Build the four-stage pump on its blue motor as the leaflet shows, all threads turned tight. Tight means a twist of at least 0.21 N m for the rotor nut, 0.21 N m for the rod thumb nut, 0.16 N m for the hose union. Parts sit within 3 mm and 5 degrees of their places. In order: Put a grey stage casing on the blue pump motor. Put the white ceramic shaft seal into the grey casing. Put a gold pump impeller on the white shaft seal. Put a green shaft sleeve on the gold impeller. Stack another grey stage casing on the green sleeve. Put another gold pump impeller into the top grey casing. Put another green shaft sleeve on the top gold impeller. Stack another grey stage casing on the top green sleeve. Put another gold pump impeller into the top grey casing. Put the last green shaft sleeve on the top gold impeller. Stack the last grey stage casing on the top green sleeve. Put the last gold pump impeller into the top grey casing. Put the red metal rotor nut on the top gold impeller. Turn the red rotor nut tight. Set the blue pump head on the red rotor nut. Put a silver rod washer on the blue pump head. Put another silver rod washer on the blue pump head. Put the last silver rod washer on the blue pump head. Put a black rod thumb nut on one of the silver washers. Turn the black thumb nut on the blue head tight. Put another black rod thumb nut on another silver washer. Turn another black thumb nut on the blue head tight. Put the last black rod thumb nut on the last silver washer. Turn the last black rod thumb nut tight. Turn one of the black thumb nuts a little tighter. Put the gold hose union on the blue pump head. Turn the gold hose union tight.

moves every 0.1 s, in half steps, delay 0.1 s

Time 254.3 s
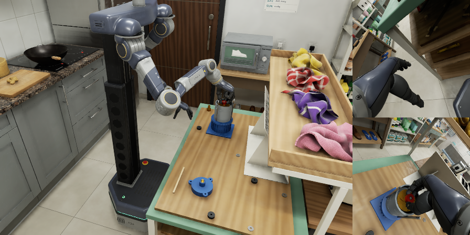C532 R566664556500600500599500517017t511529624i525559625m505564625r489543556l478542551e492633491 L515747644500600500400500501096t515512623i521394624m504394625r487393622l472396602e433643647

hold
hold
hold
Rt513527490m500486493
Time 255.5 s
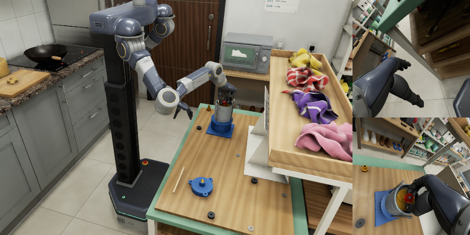C532 R566664555500600499574501567029t513524624i524568625m506568625r490542558l478541552e492628486 L515747644500600500400500501096t515512623i521394624m504394625r487393622l472396602e433643647

R499498502503432500500t502501500i500501500l501499503
R499498502501452498500i500499500r500500504l501498504e520482504
R499498502500474500500t501501500r500500502l501499503
Rr500500502
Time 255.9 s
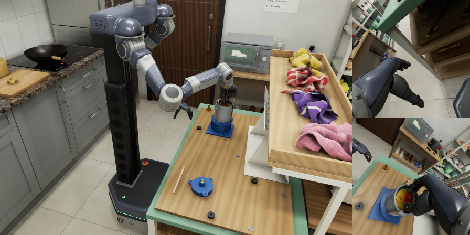C532 R567664555500600500544500590029t515525624i524568625m506568625r490541564l479539557e496624486 L515747644500600500400500501096t515512623i521394624m504394625r487393622l472396602e433643647

Rr500500502l500500502
Rt500504500i500495500m500496500r500499502
Rt500505500
Rt500505500i500494500m500496500
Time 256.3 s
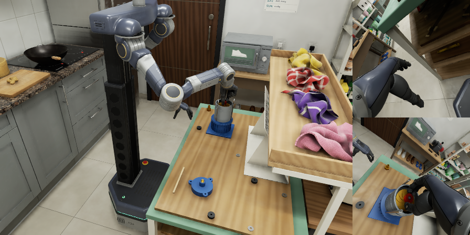C532 R566664555500600500544500590023t515527625i524565626m506565625r490540566l478539559e496624486 L515747644500600500400500501096t515512623i521394624m504394625r487393622l472396602e433643647

Rt500499500i500499500m500495500
hold
Rt501506499i499496499m500499500
Rt502518496i498491498m499496498r500501498l501500498
Rt502520495i498491497m499495497r500500497
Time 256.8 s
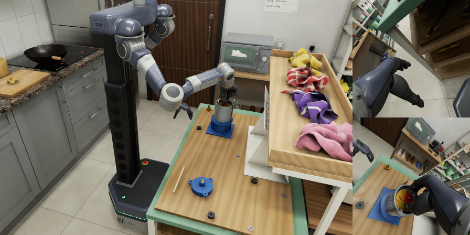C532 R567664555500600500544500590021t515527625i524563626m506563626r490540566l478539559e496624486 L515747644500600500400500501096t515512623i521394624m504394625r487393622l472396602e433643647

R497498500500504500500t502520494i498490497m500493497l501501497
R497498500500526500500t502521493i499488496m500492496r500500497
R497500500498550499500t502520493r500500497l501500498
R499498502500562497500r500500497l500500498
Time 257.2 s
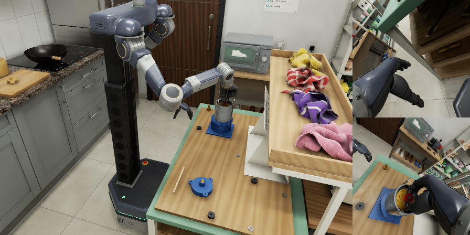C532 R566664555499600500556501583018t513530624i524563626m506563625r490540563l479540556e493625485 L515747644500600500400500501096t515512623i521394624m504394625r487393622l472396602e433643647

R499498502501564498500t506519494r500500497l500500498
R499498502500564500500t509522493m499490496l500500498
R499498502500564500500t511525491i497488496m499488495r500501497l500501498
R497498503500564500500t513527490i496486495m500487494l500501498
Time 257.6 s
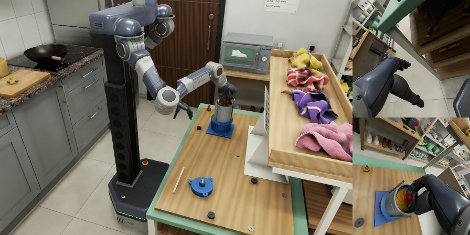C532 R567664555500600500588500548016t508531623i525562625m506561624r490540559l479540554e491629487 L515747644500600500400500501096t515512623i521394624m504394625r487393622l472396602e433643647

R497498503500560500500t515527490m500490496r500501498l500501498e514512524
R497498503500538500500t518526490i496485494r500501498
Ri497484494m499493497l500501499
Rt510524491i497486495r500501499
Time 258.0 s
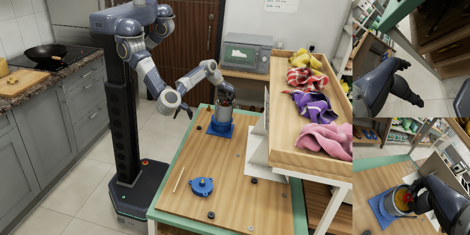C532 R567665554501600500599500516012t507533623i524562625m506558623r490541557l478541552e493631490 L515747644500600500400500502096t515512623i521394624m504394625r487393622l472396602e433642647

hold
hold
R497498503500500500500
hold
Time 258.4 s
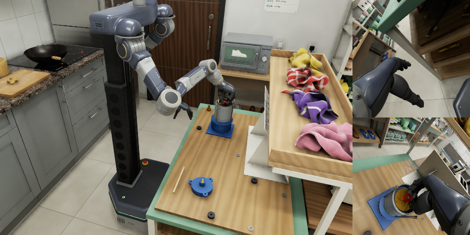C532 R567664554501600500599499515010t505535622i524562625m505558623r490542556l478542551e493631490 L515747644500600500400500501096t515512623i521394624m504394625r487393622l472396602e433642647

R497498503
hold
R499498502500500500500
hold
Rt512524492i497483495m500491497r500501499
hold
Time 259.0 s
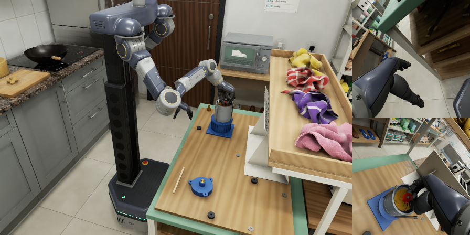C532 R567665554501600499599499516009t505536622i524562625m505557623r490542556l478542551e492631490 L515747644500600500400500501096t515512623i521394624m504394625r487393622l472396602e433643647

R499500502500500500500
R497500503t512524491i496481494m500493497
hold
hold
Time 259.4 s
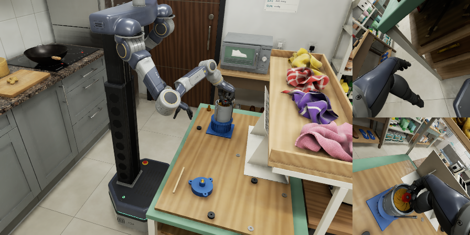C532 R567664553502600499599498516002t505539622i525562627m506551622r490543556l478542551e492631490 L515747644500600500400500501096t515512623i521394624m504394625r487393622l472396602e433643647

R494500511500500503500t512523491i496480493m500494498
R491498514t511517494i497484494m500497499r500499502l500499501
R491498514500496503500t510499500i499499498m500509502r500498506l501497503
R491500514500494503500t507486502i500508498m500515502l501498507
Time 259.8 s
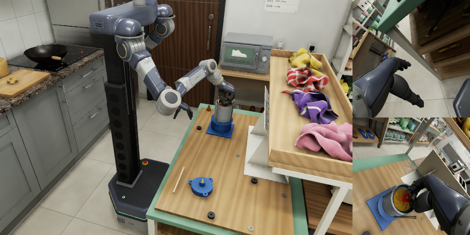C532 R567664553501600499599499516004t505539622i526562627m506552622r490542558l478540552e493631490 L515747644500600500400500502096t515512623i521394624m504394625r487393622l472396602e433643647

Rt508484502i500510499m500517502r500499508l501499505
R494498511502496501500t510484502i499508499m500518502l500500503
R498500506t508491501i498504500m500509501r500499503l500500502
Rt503498501i498500500m500502501r500500501
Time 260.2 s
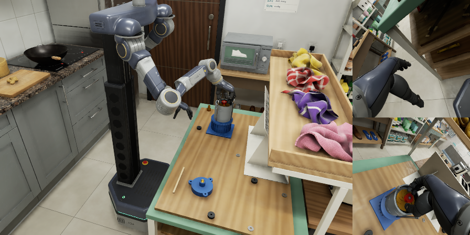C532 R566664556500600500598500518037t516521624i524572625m506573625r490540565l478539558e493631490 L515747644500600500400500501096t515512623i521394624m504394625r487393622l472396602e433643647

Rt500502500l500500502
Ri500499500
R497496500t499502500
R497484500
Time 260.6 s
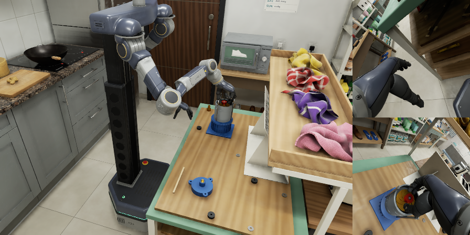C532 R567664555500600500598500518034t516522624i523571625m506571625r490540566l478539559e493631490 L515747644500600500400500501096t515512623i521394624m504394625r487393622l472396602e433643647

R497470500
R497452497
R495440493500502500500t500499500i500501500
R488450470500508500500e501478480
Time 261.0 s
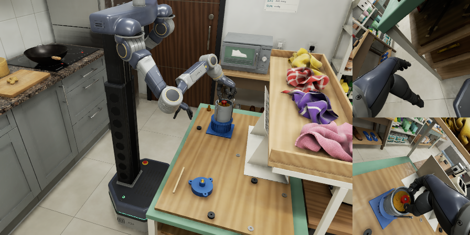C532 R566656555500600500598500518033t515523625i524571625m506571625r490540566l478539559e495629489 L515747644500600500400500501096t515512623i521394624m504394625r487393622l472396602e433643647

R480468442500514500500e477488468
R472478418500520500500e455500463
R467482404500524500500e442506461
R464492399500526500500e434512464
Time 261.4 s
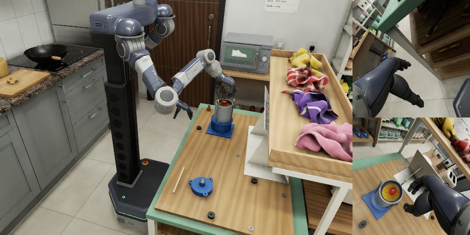C532 R561649538501600500600499503034t515522625i524572625m506571625r490540566l478539559e487627481 L515747644500600500400500501096t515512623i521394624m504394625r487393622l472396602e433642647

R464504399500526500500e427516469
R467520401499526502500e422522478
R467532404499526502500e420526487
R468540407499524502500e417528494
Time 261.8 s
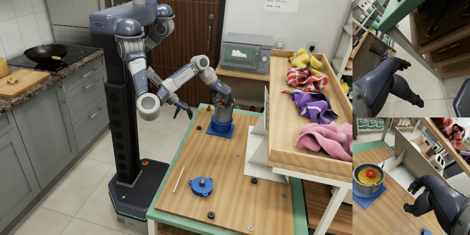C532 R554653516500600500599500483034t515522625i524572625m506571625r490540566l478539559e469632476 L515747644500600500400500501096t515512623i521394624m504394625r487393622l472396602e433643647

R468546407500524500500e418528503
R468548409500524500500e424526508
R468548409500526500500e430522513
R469546408497526500500e438518516
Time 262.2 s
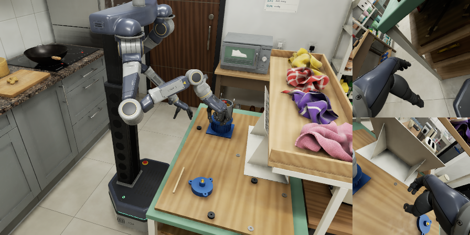C532 R548662498500600501595500468034t515522625i524572625m506571625r490540566l478539559e456636477 L515747644500600500400500501096t515512623i521394624m504394625r487393622l472396602e433643647

R469546408497524500500e444516519
R469548411500524500500e451516517
R468548409500524500500e458514517
R468546409500526500500e466510516
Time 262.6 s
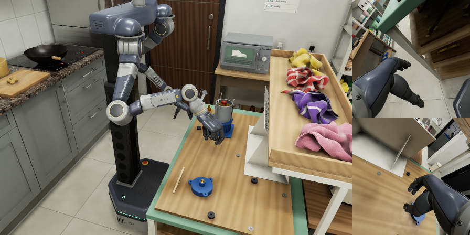C532 R540674475500600500586500448034t515522625i524572625m506571625r490540566l478539559e441641482 L515747644500600500400500501096t515512623i521394624m504394625r487393622l472396602e433643647

R469546408498526499500e473508514
R471546409498524499500e480506512
R469546411500524500500e487506510
R472544418499524502500e495504506
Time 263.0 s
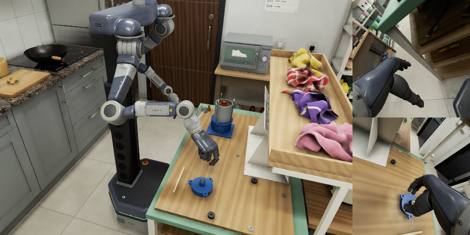C532 R533685454500600501574500433034t515522625i524572625m506571625r490540566l478539559e436642484 L515747644500600500400500501096t515512623i521394624m504394625r487393622l472396602e433643647

R476542431497520500500e499504504
R486534460498512499500
R493528487
R498516499
